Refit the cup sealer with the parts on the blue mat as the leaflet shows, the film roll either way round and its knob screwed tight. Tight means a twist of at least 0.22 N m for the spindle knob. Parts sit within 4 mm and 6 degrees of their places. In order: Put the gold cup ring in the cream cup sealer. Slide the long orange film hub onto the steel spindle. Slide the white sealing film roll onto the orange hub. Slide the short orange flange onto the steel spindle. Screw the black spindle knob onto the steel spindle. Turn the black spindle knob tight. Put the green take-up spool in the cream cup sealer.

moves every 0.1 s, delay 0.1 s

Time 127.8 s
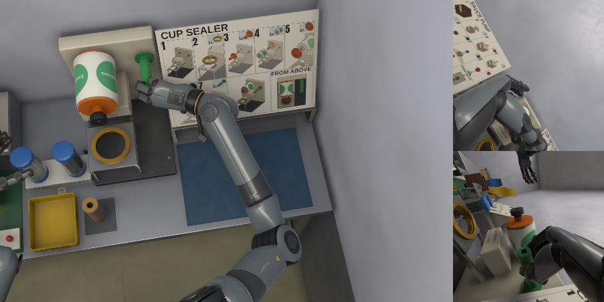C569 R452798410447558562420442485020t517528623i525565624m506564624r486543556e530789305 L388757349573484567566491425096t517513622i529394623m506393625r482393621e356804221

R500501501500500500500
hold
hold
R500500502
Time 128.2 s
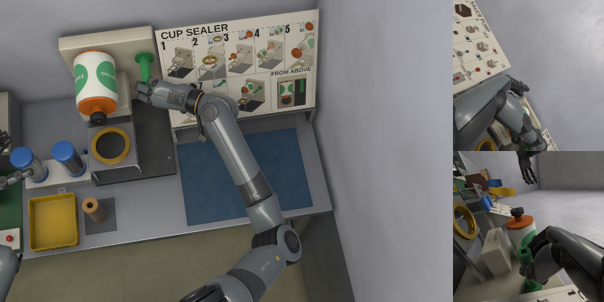C569 R452799410446558561420442485020t517528623i525565624m506564624r486543556e531789305 L388757349573484567566491425096t517513622i529394623m506393625r482393621e356804221

R500500500
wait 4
Rt502521494i499490497m500489496
Rt500501500i500499500m500499500
Rt500499500i500501500m500501500
Rt500499500i500502500m500502500
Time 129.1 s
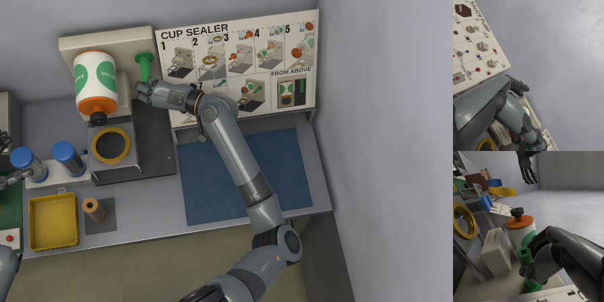C569 R451798410447558562420442485023t517526624i525566625m506565625r486543556e531789305 L388757349573484567566491425096t517513622i529394623m506393625r482393621e356804221

Rt500499500i500502500m500502500
Rt500498500i500502500m500502500
Rt500495499i501505500m500506499r500499504
Rt500496500m500505500r500499505
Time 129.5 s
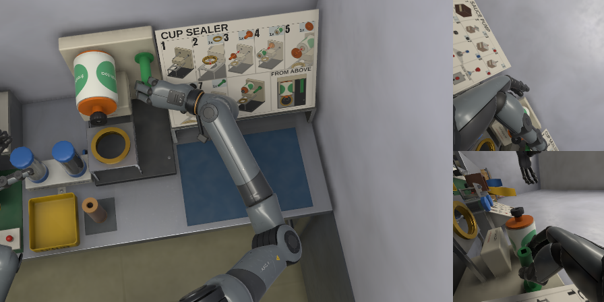C569 R452799410447558562420442485027t517524624i525568625m506568625r486543556e531789305 L388757349573484567566491425096t517513622i529394623m506393625r482393621e356804221

Rt500498500i500502500m500503500r500499505
Rr500499505
R501498500t500501500r500499505
R504495499r500499504
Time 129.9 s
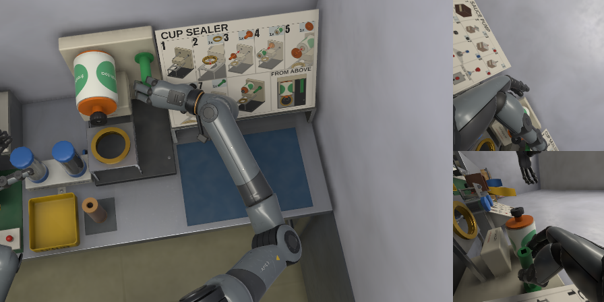C569 R451799410447558562420442485034t517521624i526571625m506572625r487541563e531789305 L388757349573484567566491425096t517513622i529394623m506393625r482393621e356804221

R509490492
R514485482
R516482472
R515479463
